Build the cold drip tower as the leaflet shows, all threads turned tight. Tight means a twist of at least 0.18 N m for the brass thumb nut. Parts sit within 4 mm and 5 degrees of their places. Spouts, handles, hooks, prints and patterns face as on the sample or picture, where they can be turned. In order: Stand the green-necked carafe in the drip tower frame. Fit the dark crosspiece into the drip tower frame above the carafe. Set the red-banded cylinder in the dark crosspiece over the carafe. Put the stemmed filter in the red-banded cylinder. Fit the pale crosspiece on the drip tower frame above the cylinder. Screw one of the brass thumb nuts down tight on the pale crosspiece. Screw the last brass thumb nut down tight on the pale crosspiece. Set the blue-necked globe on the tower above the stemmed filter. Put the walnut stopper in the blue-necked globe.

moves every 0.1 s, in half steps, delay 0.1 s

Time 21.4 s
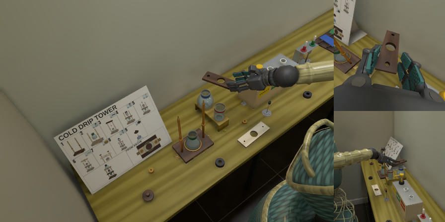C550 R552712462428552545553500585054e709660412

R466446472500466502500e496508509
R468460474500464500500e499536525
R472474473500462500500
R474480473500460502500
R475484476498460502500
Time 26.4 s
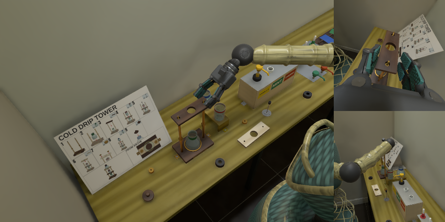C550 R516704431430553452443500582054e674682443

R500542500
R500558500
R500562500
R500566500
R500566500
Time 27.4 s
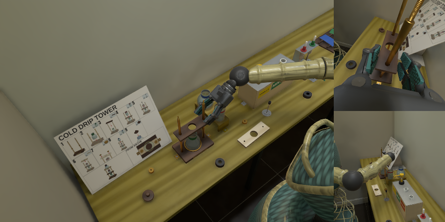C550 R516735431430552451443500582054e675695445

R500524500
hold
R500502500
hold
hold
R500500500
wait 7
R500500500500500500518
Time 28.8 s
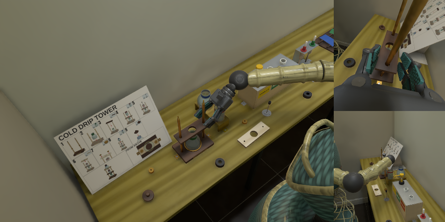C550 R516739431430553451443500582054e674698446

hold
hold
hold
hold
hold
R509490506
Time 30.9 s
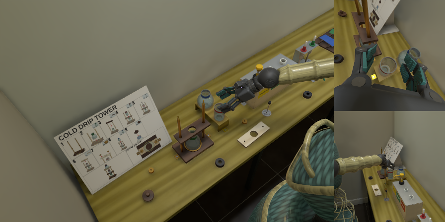C550 R539734451422562504505500600073e697668426

R504508507502506498500
R501508504
hold
hold
hold
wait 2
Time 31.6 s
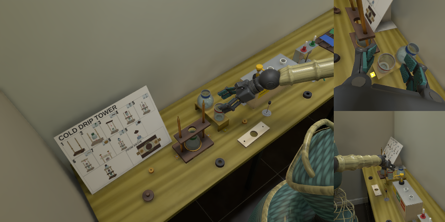C550 R540736453423563507509499600073e696664424

R498500498
hold
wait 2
R494516499
R490534500498500500500
R484550501
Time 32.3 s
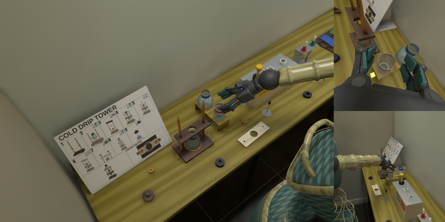C550 R539737452423563507509499600073e695664425

R484556501e461488518
R486550501e460484516
R488536500e470488512
R494520499e483492507
Re494496501
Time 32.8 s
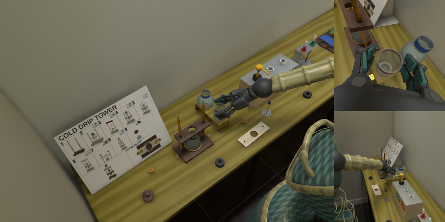C550 R535750453422563507509500600073e687662430

hold
hold
hold
hold
R500500500500500500474
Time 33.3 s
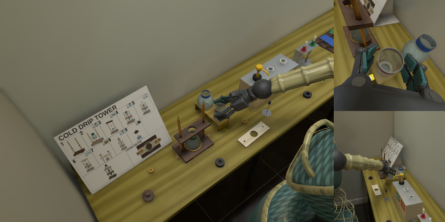C550 R535751453423563507509500600073e686662430

hold
hold
hold
hold
hold
R500500498500500500492
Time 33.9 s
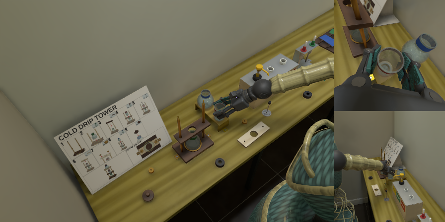C550 R535751453422563507509500600052e686662430

hold
hold
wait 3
R498482500
R498464500
R499450496
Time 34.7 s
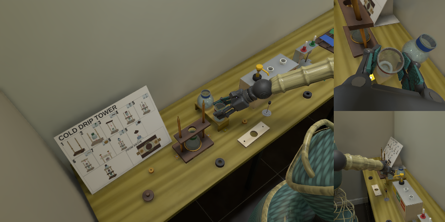C550 R535750453422563507509500600052e687662429

R500446490500502500500
R500436469500506500500
R500424449500510500500e496412452
R499416433500514498500e499412445
R498414429500518498500e501422445
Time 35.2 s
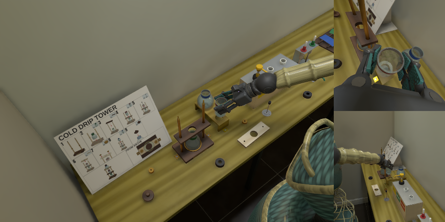C550 R535734447423563510513500599052e689651422

R495414436500522498500e510452457
R491410445500528500500e505462466
R485414458500534500500e489454467
R480420469500536500500e469440467
R474438473500538500500
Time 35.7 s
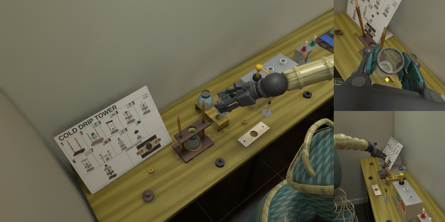C550 R534710431428563528536500593052e689636410

R470456471500538500500
R463478458500538500500
R456498445500538500500
R447518437500536500500
R440532443500532500500
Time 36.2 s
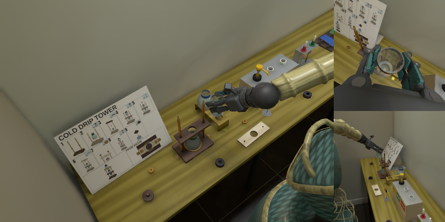C550 R525700421442563551566500575052e669617404

R438542466500526500500
R437546492500520500500
R439550522500512500500
R441546540500508500500
R455534542
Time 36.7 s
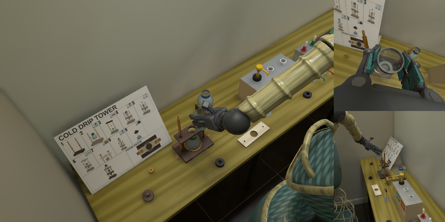C550 R509711415455563563581500559052e632609404

R472520532
R485508519
R492504512
R497502507
hold
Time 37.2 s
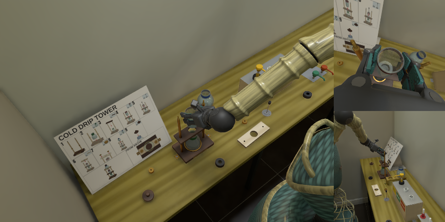C550 R501717422456563564582500557052e623613409

hold
hold
hold
R498516498
R497536496
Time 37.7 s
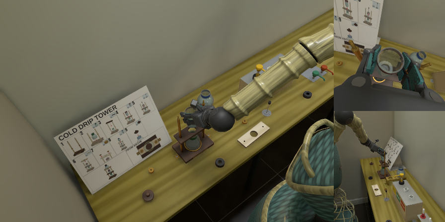C550 R501717423455563564582500557052e623613409

R498550498
R500550498
R500536498
R500520500
R500508500
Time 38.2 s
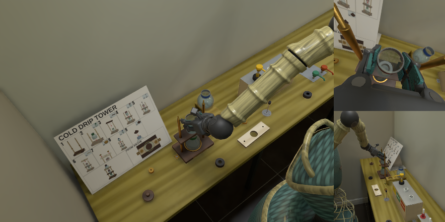C550 R500728422455563564582500557052e617618414

hold
hold
hold
R500502500500500498517
hold
R500500500
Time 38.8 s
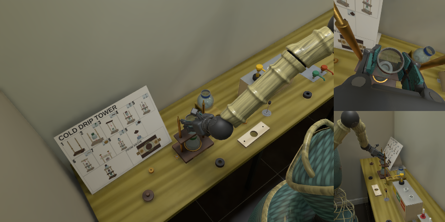C550 R500729422456563564582500557056e616619415

hold
hold
hold
R506488491
R512476479
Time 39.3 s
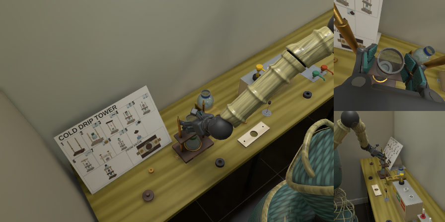C550 R501729422456563564582500557069e616619415

R522468469
R529470464
R542476465
R555482471
R566486493
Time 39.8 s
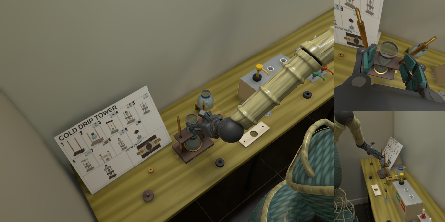C550 R509722414456563564582500557070e624613409

R571486518
R576486544e607510497
R577486560e618518499
R579488568498502500500e620528500
R577494570e618534499
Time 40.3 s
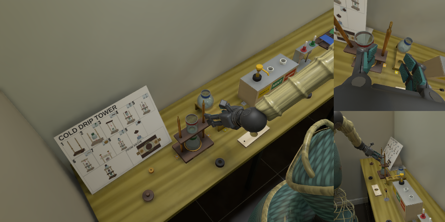C550 R529718423456563564582500557069e649615408

R577498570500500500500e613540496
R577500570e611544492
R579504568e606548489
R582510563e605554485
R585518556e603558483
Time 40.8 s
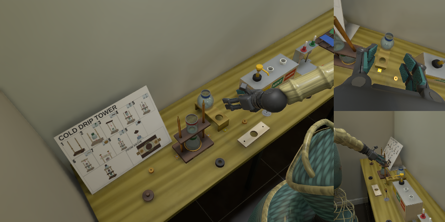C550 R550718442455563563582500558069e681626407

R587524550e600562480
R588528544e600568478
R589532537500502502500e598574472
R590538533
R591542529
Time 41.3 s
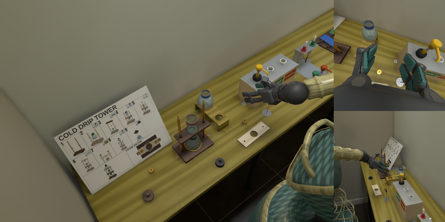C550 R575726455455563563582501557070e709645401

R591546525
R586548522
R573546518e578626464
R556540515e566640474
R537532511e544608483
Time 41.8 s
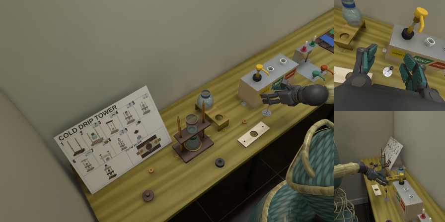C550 R597739461455563563582501557069e733673391

R520520506e522560489
R506512501e509532496
R500504500e506520499
hold
R500502502
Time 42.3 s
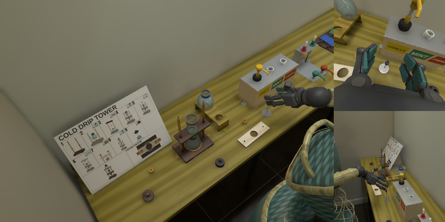C550 R601743463456563564582501557070e740691388

R498500500
hold
hold
R500500500500498500500
hold
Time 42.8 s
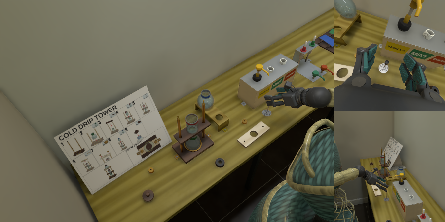C550 R601743463456563564582501557069e740691388

hold
R493514507502500500500
R489530516
R487538519
R491534514
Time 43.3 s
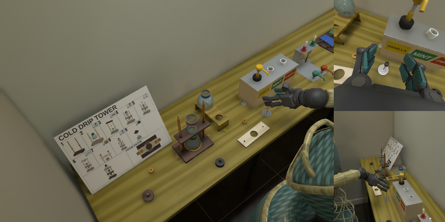C550 R600748465455563564582500557070e738689390

R495520507
hold
hold
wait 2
R498500500500500500460
R498498500500500500460
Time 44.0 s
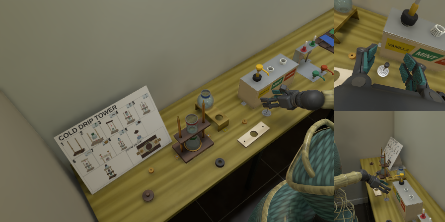C550 R599751467455563564582500557069e736687393

R500498498500500500460
R500500498500500500460
R500500500500500500481
R498500500
hold
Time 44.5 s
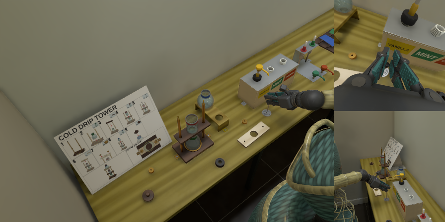C550 R599751467455563564582500557012e736687393

hold
R500500500500500498495
hold
hold
R498484498
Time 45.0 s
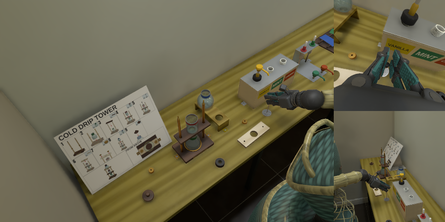C550 R599751467456563564582500557012e736687393

R491464496
R473446487500496500500
R453434477502492500500
R436430468500490500500
R427428462500490500500
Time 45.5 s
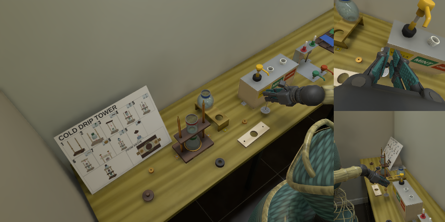C550 R594741464454563563580500560012e733679394

R422430458500488500500
R420432457500488500500
R420434457500488500500
R418438455500488500500
R417440451500488502500
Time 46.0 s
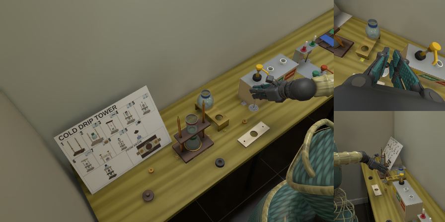C550 R573722453448563558574499567012e717655400

R416442449500488502500
R418444449500488500500
R416448447500488500500
R415450444498488500500
R415454444498488502500
